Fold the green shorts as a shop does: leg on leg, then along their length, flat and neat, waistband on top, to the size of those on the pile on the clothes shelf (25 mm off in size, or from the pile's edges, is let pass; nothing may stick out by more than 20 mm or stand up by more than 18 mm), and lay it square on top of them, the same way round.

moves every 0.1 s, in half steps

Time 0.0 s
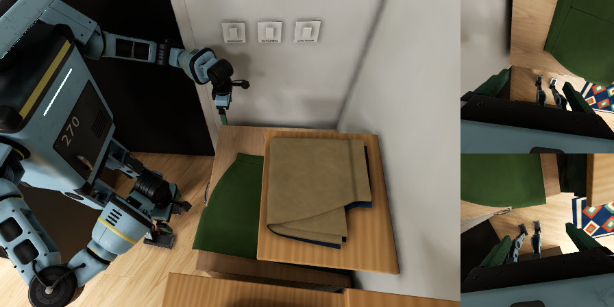C559 R427725328499600500485500401110e380669267 L472727434499600500485500401110e414685482

R500500500500500500494
R506476499500500496500
R517438499498500490488
R526412500498500486500
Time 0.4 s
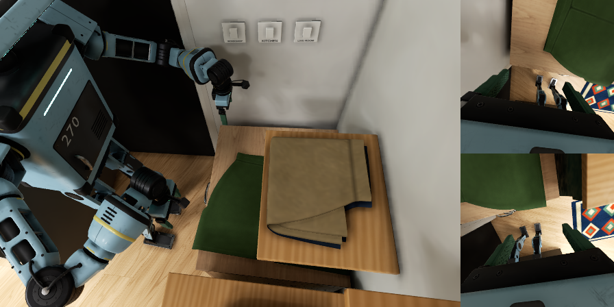C559 R430716328504600499485500401097e381667266 L472727434499600500485500401110e414685482

R529408501497500484494
R533410501497500484500
R538412501498500486493
R541412500498500486500
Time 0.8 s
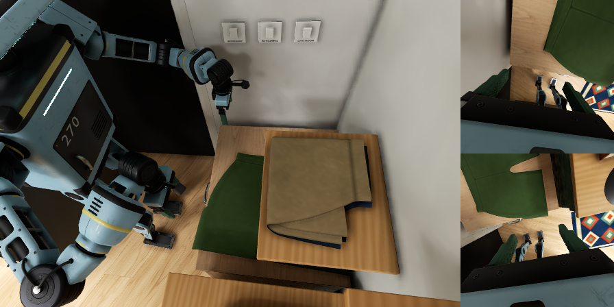C559 R437696328516599498485500401084e385658267 L472727434499600500485500401110e414685482

R545414498497500484494
R549418498497500484500
R556420498497500484494
R559424496497500484500
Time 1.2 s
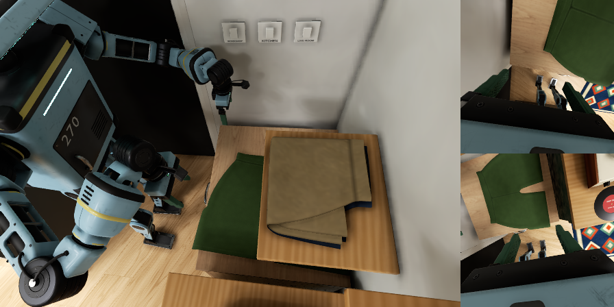C559 R449678327528596496485500401072e390650269 L472727434499600500485500401110e414685482

R565428498497500484493
R570432496497500484500
R575436496497500484494
R579444497497500484500
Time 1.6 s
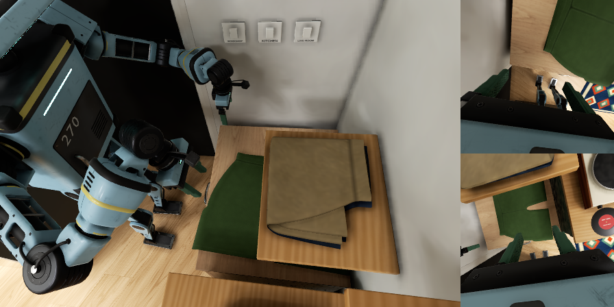C559 R465664327539592494485500401059e396642274 L472727434499600500485500401110e414685482

R584450497497500484493
R587458495497500484500
R592464496497500484494
R593470495497500484500
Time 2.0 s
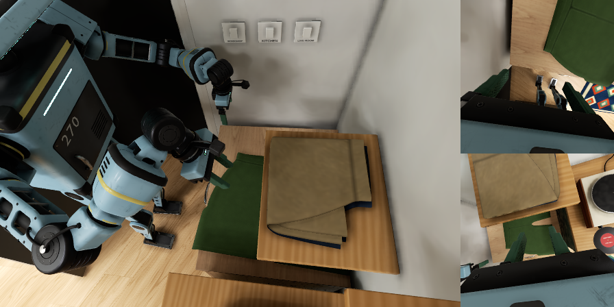C559 R484655326549587493485500401046e402637282 L472727434499600500485500401110e414685482

R596476496497500482494
R598486495497500482500
R598490495497500482500
R570494496499500487500
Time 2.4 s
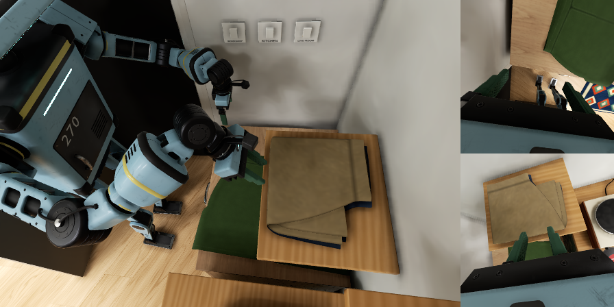C559 R505651325559580491485500401040e408633293 L472727434499600500485500401110e414685482

R532498497499500494500
hold
hold
hold
